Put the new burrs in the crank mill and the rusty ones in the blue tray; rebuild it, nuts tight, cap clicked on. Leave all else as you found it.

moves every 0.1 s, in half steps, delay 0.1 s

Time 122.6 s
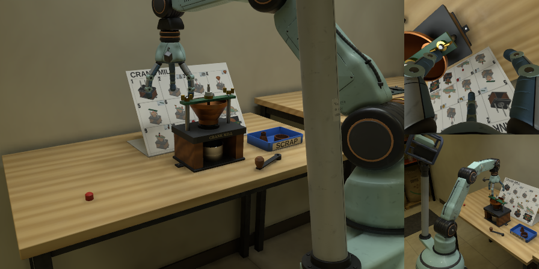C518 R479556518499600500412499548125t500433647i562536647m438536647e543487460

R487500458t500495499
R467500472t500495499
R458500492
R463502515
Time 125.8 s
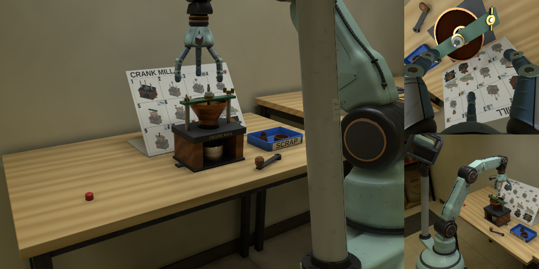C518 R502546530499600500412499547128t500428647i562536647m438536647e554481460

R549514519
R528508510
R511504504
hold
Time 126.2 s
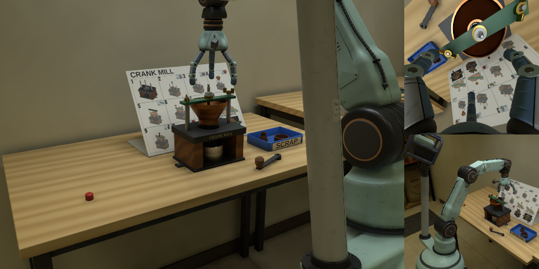C518 R511548533499600500412499548128t500428647i562536647m438536647e558479460

hold
hold
R490502499
R478506497
R472516495
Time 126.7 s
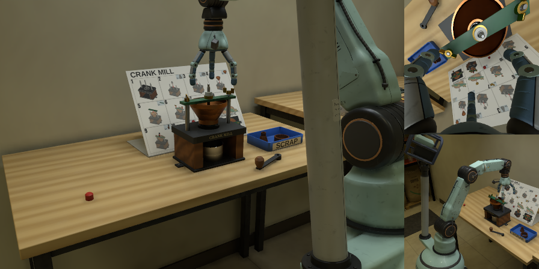C518 R510548533500600500412499548128t500428647i562536647m438536647e558479460

R472524495
R482524496
R493522502
R490514516
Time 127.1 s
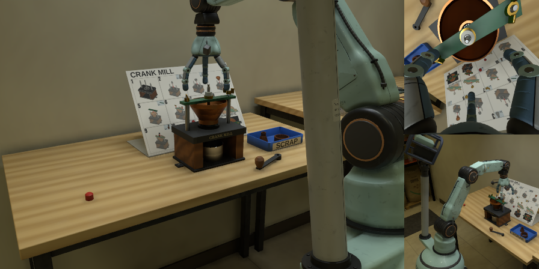C518 R505553532500600500412500548128t500428647i562536647m438536647e555481461

R484506528
R496502537
R519500536
R538500524t500501500
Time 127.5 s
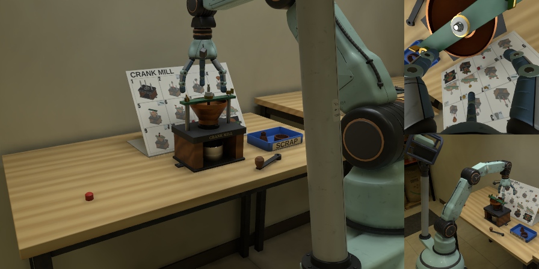C518 R503555537500600500412500548128t500427647i562536647m438536647e553485466

R545500505
R538500481
R526500462t500497499
R504500457t500496499
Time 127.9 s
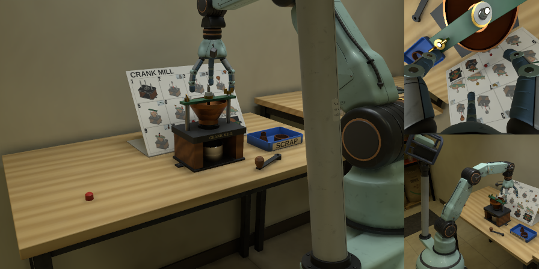C518 R511555539499600500412499548125t500431647i562536647m438536647e557482464

R482500460t500495499
R464500475
R455500495
R460500518
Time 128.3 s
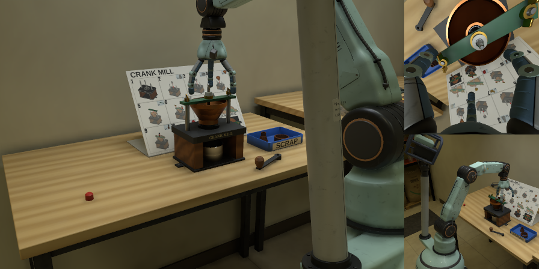C518 R508555531500600500412499547130t500425646i562536647m438536647e558479459

R473500535t500503501
R494500542t500505501
R515500541t500506502
R536502529t500505501
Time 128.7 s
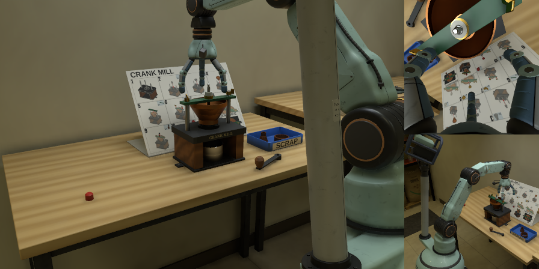C518 R502555536500600500412500548130t500425646i562536647m438536647e553485465

R547502512
R543500485
R531500466
R508500458t500495499
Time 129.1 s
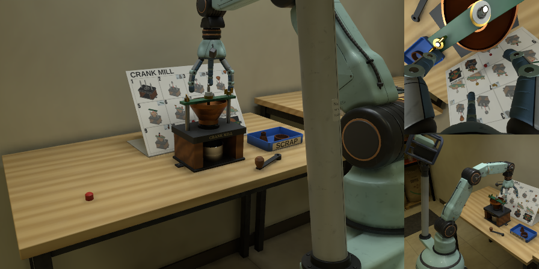C518 R511555539499600500412499548124t500433647i562536647m438536647e557482465

R487500458
R466500469t500495499
R455500489
R458502513t500499500
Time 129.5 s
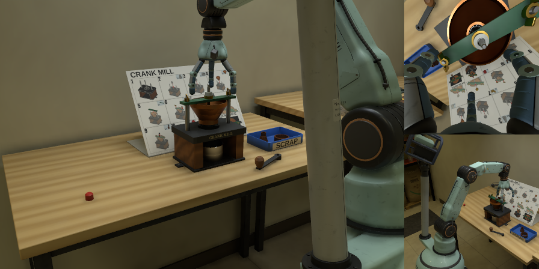C518 R509555531500600500412499547129t500427646i562536647m438536647e558479459

R470502532t500502501
R490500541t500504501
R511500542t500506501
R533502534t500506501
